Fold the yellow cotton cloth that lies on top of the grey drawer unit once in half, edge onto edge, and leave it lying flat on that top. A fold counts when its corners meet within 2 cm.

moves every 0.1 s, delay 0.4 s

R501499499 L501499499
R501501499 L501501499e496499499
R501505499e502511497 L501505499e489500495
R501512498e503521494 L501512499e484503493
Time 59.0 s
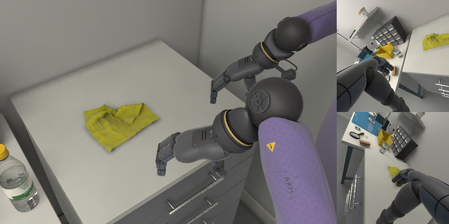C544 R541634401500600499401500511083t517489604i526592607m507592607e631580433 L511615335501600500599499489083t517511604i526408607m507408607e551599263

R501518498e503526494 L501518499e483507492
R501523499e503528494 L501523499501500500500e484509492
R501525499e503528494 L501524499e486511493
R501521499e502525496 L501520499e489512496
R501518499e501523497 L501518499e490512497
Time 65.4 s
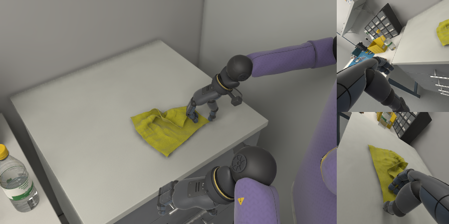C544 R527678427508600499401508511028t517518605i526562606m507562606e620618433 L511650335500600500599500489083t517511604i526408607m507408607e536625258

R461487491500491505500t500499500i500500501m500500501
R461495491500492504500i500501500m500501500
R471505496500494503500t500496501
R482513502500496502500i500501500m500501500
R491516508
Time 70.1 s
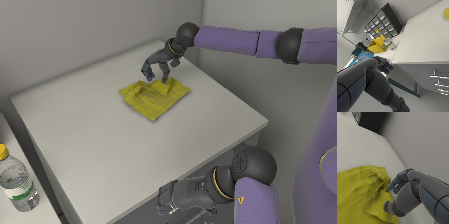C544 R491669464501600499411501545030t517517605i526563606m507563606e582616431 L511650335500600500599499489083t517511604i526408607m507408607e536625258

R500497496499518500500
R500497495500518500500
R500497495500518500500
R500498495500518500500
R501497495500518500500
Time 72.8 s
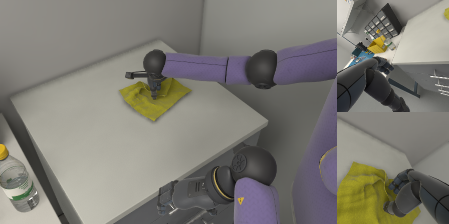C544 R489677457500600497507503600030t517517605i526563606m507563606e560620412 L511650335500600500599500489083t517511604i526408607m507408607e536625258

Rt500503500i500495500m500495500
Rt500504500i500495500m500495500
Rt500504500i500495500m500495500
Rt500504500i500495500m500495500
Rt500504500i500495500m500495500
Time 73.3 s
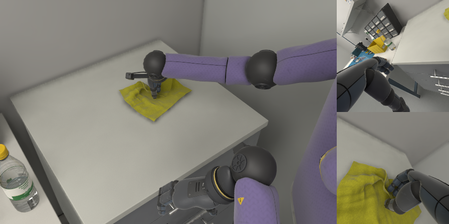C544 R489678458500600497507503600016t517524605i526555606m507555606e560620411 L511650335500600500599500489083t517511604i526408607m507408607e536625258

Rt500504500i500495500m500495500
R501496499t500504500i500495500m500495500
R501486499500498500500t500505500i500495500m500495500
R501474500500495500500t500505500i500495500m500495500
R502465501500493500500t500506500e511496516
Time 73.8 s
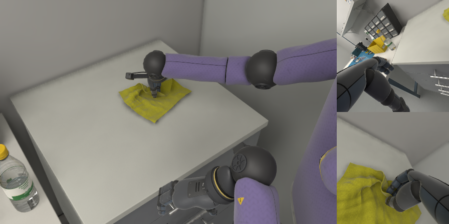C544 R489678458500600497507503600003t517529606i526548607m507548607e560620411 L511650335500600500599500489083t517511604i526408607m507408607e536625258

R501460501500491500500i500498499m500498499
R502457497500489500500t500508497i500494497m500496498
R503454491500488501500t501512496i500491496m500494497
R504452485500487501500t501514495i500489495m500492497
R505451480501486500500m500493497
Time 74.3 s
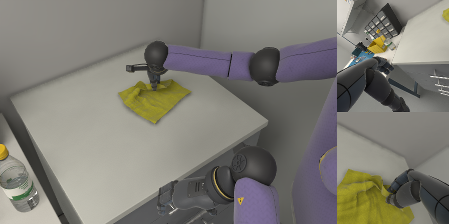C544 R489668458500600497501503600000t517532607i526543608m507543608e563619416 L511650335500600500599499489083t517511604i526408607m507408607e536625258

R506451475501484500500
R507455470501484500500
R508461463501487500500e502494506
R508467457500489500500
R509473453500490500500
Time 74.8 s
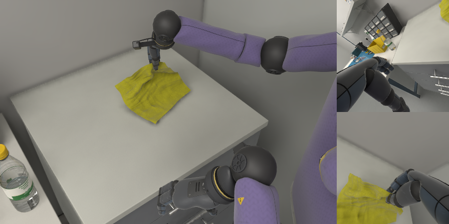C544 R490644453500600498477502597000t517532607i526542608m507543608e570617424 L511650335500600500599499489083t517511604i526408607m507408607e536625258

R509478451500491500500
R507481452500492500500e492491500
R507482454500492500500e494471515
R508483456500492500500e494459520
R509484456500493500500e490459515
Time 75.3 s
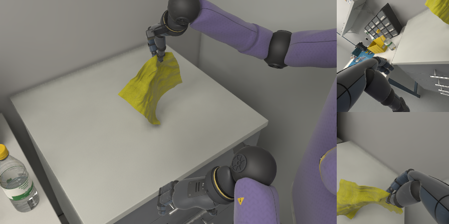C544 R494625432500600499454501589000t517532607i526542608m507542608e571615426 L511650335500600500599499489083t517511604i526408607m507408607e536625258

R507486463500494500500e489467508
R505490474500496500500e491478503
R503493485499498500500e495488501
R502496494499499500500
hold
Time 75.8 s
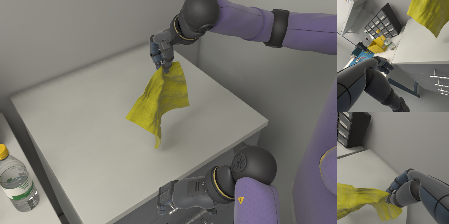C544 R498616407500600500441499581000t517532607i526542608m507542608e567601431 L511650335500600500599500489083t517511604i526408607m507408607e536625258

hold
R501499499
hold
hold
hold
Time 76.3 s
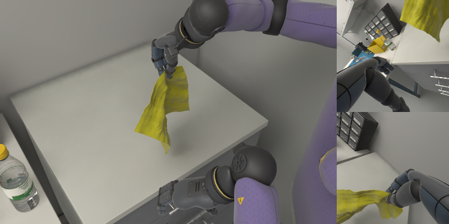C544 R499613400500600500438500578000t517532607i526542608m507542608e565594432 L511650335500600500599500489083t517511604i526408607m507408607e536625258

R500499499
hold
hold
hold
hold
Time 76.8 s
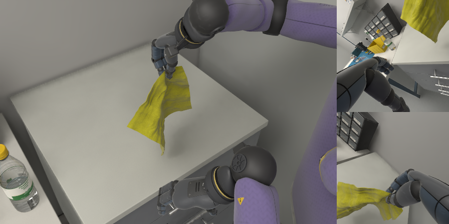C544 R499613400500600500437500578000t517532607i526542608m507542608e565595432 L511650335500600500599500489083t517511604i526408607m507408607e536625258

hold
hold
hold
hold
hold
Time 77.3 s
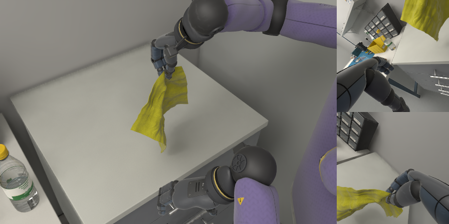C544 R499613400500600500438500578000t517532607i526542608m507542608e565595432 L511650335500600500599499489083t517511604i526408607m507408607e536625258

hold
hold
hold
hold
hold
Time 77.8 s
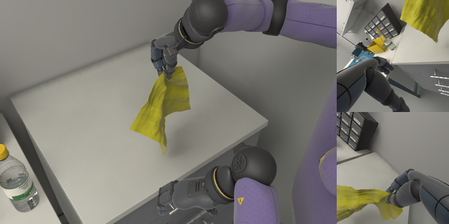C544 R499613400500600500437500578000t517532607i526542608m507542608e565595432 L511650335500600500599500489083t517511604i526408607m507408607e536625258

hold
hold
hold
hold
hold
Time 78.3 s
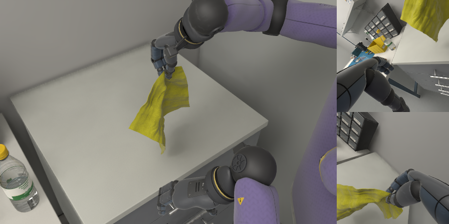C544 R499613400500600500437500578000t517532607i526542608m507542608e565595432 L511650335500600500599500489083t517511604i526408607m507408607e536625258

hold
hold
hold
R506503507497498498500e510495508
R510510516494496494500e521490516
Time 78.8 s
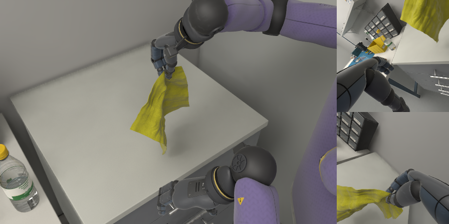C544 R499613400500600500438500578000t517532607i526542608m507542608e565595432 L511650335500600500599500489083t517511604i526408607m507408607e536625258

R514515524491495492500e527491518
R515518527489495490500
R512520528488494489500
R506520527489494490500
R498522527491495491500
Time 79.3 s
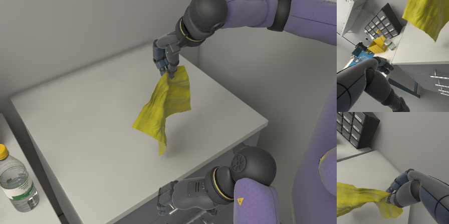C544 R501616404504600496435506576000t517532607i526542608m507542608e569592436 L511650335500600500599499489083t517511604i526408607m507408607e536625258

R491524527493496492500
R485526525494496493500
R482526523494496494500
R481526522495497495500
R482528521497498496500
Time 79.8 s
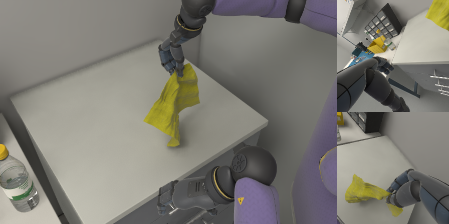C544 R505628419524594477432533565000t517532607i526542608m507542608e581591441 L511650335500600500599500489083t517511604i526408607m507408607e536625258

R484529519499498498500
R486528518499499499500
R490522514
R493514509500500499500
R497506504
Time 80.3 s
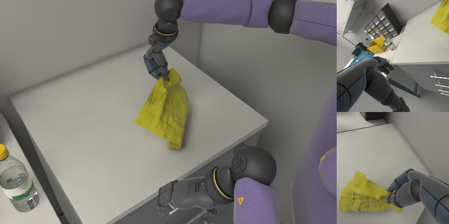C544 R496643432536588469433548556000t517532607i526542608m507542608e572596436 L511650335500600500599500489083t517511604i526408607m507408607e536626258

hold
hold
hold
hold
hold
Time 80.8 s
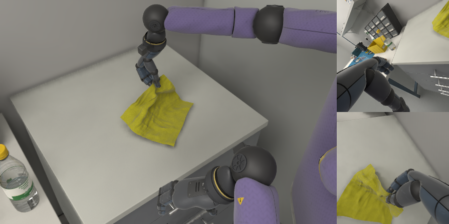C544 R490654439539586468433550555000t517532607i526542608m507542608e564599430 L511650335500600500599500489083t517511604i526408607m507408607e536626258

hold
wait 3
R494503504503496505500
R487508509507493510500
R485511512509492513500
R485512512509492513500
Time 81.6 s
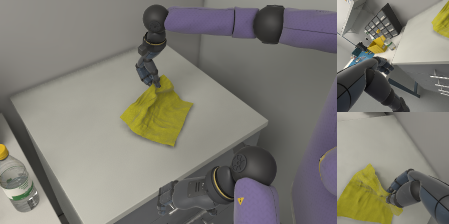C544 R490654439539587468433550555000t517532607i526542608m507542608e564599430 L511650335500600500599500489083t517511604i526408607m507408607e536626258

R485515513508492513500
R486518512508492513500
R488522511507492511500
R490524511505493510500
R492522509504494509500
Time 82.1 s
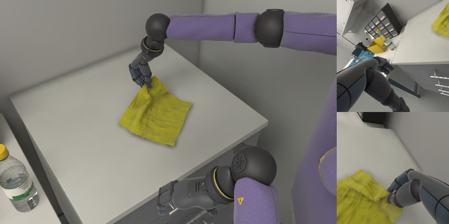C544 R482660446524596484419529551000t517532607i526542608m507542608e565602429 L511650335500600500599500489083t517511604i526408607m507408607e536626258

R495516507504495507500
R498508503
hold
R501498498
hold
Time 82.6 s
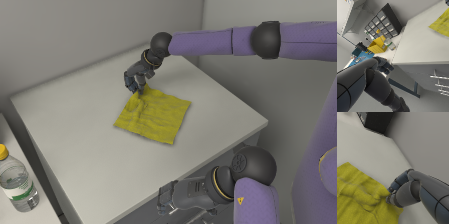C544 R475673452507600497409507541000t517532607i526542608m507542608e564607425 L511650335500600500599500489083t517511604i526408607m507408607e536626258

hold
hold
R502497498
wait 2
R501497498
hold
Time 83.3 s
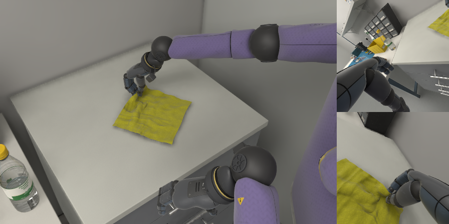C544 R475675453505600498408505540000t517532607i526542608m507542608e562609424 L511650335500600500599500489083t517511604i526408607m507408607e536626258

R501497499500499501500
R501498499
Rt501512496i500493496m500496498
Rt500502498i500504498m500506499
Rt500490499i500514499m500513500
Rt500485499i500518499m500520500
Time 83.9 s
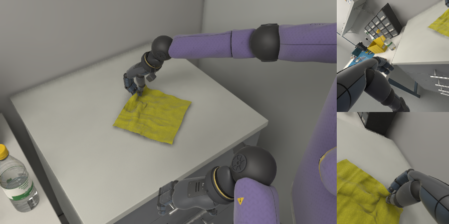C544 R475674453504600498408505539000t517532607i526542608m507542608e563609424 L511650335500600500599499489083t517511604i526408607m507408607e536626258

Ri500516500m500516500
Ri500508499m500508499
Rt500497500
hold
hold
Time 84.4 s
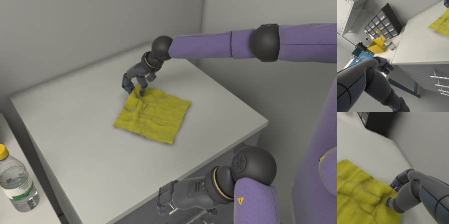C544 R475674453504600498408505539019t517523606i526558607m507558607e563609424 L511650335500600500599500489083t517511604i526408607m507408607e536626258

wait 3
R499493499501500503500
R495486501504501508500
R496478501504500509500
R503470498
R514470489500500500500
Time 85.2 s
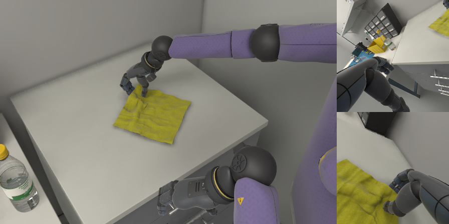C544 R474674453504600498408504539029t517518606i526562606m507562606e563609424 L511650335500600500599499489083t517511604i526408607m507408607e536626258

R528482478499499497500
R537494470498498495500
R540499467498497495500e530491517
R540500466498497495500
R541501466498497494500
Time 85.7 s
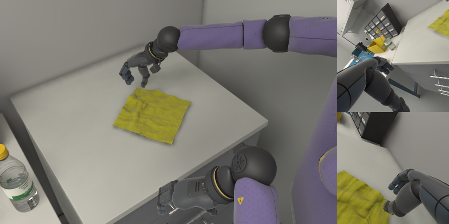C544 R476662451496600502408496539029t517518606i526562606m507562606e572606431 L511650335500600500599499489083t517511604i526408607m507408607e536626258

R538504468498497495500
R533509472498498496500
R524518479498499496500
R512526489
R504526496
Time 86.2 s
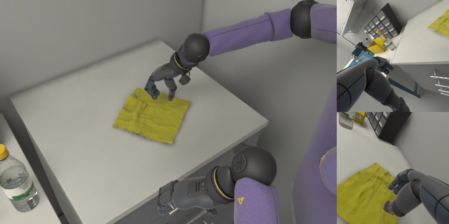C544 R498663433506600498406506534029t517518606i526562606m507562606e589601441 L511650335500600500599499489083t517511604i526408607m507408607e536625258

R502519499
R501512499
R501509499
R501506499
hold
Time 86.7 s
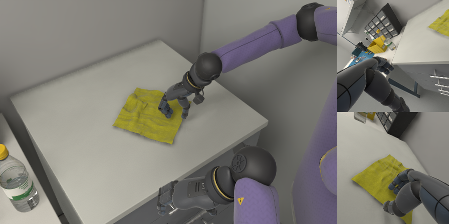C544 R507674426510599496406511533029t517518606i526562606m507562606e593604441 L511651335501600500599499489083t517511604i526408607m507408607e536625258

Ri500501501m500501501
hold
Ri500502501m500502501
R507502497
R516502494
R523502492
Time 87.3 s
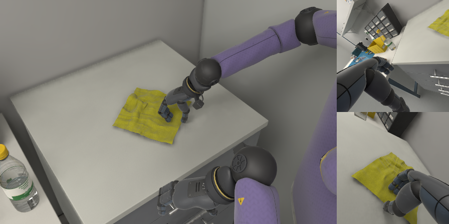C544 R506678426509600497406510533028t517518606i526561606m507561606e593606440 L511650335500600500599500489083t517511604i526408607m507408607e536625258

R525502492500500500500
R524503492502500503500
R520505493504500508500
R515504495503500509500
hold
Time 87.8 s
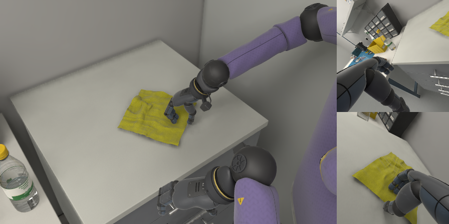C544 R512678424509600497406509533030t517518606i526563606m507563606e596604441 L511650335500600500599499489083t517511604i526408607m507408607e536625258

R504503498
Ri500499500m500499500
Rt500496501
Rt500502501i500494500m500494500
Rt500503501
